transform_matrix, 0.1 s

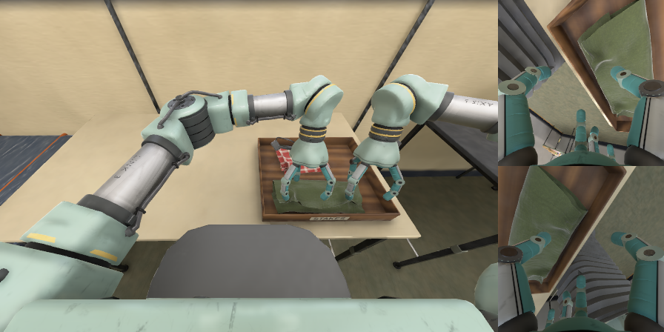R 355 -323 128, -37 0 -93, -93 0 37, 100, tips 0 -58 146, 50 29 147, -50 29 147. L 355 -153 127, -37 0 -93, 93 0 -37, 100, tips 0 58 146, 50 -29 147, -51 -29 146. Base. Head 0 50. Camera 103 -3 531, 64 0 -77, 0 -100 0
right matrix: -0.001 -0.930 -0.367 0.355 -1.000 0.000 0.003 -0.323 -0.003 0.367 -0.930 0.128; gripper: 0.100; thumb: 0.000 -0.058 0.146; index: 0.050 0.029 0.147; middle: -0.050 0.029 0.147
left matrix: -0.001 0.929 -0.370 0.355 1.000 0.001 0.000 -0.153 0.000 -0.370 -0.929 0.127; gripper: 0.100; thumb: 0.000 0.058 0.146; index: 0.050 -0.029 0.147; middle: -0.051 -0.029 0.146
base: 0.000 0.000 0.000
head: -0.001 0.871

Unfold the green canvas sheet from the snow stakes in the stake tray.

right matrix: -0.001 -0.917 -0.400 0.369 -1.000 -0.001 0.004 -0.322 -0.004 0.400 -0.917 0.138; gripper: 0.101; index: 0.051 0.030 0.146
left matrix: -0.001 0.915 -0.403 0.370 1.000 0.001 0.001 -0.153 0.002 -0.403 -0.915 0.137; thumb: 0.000 0.059 0.146
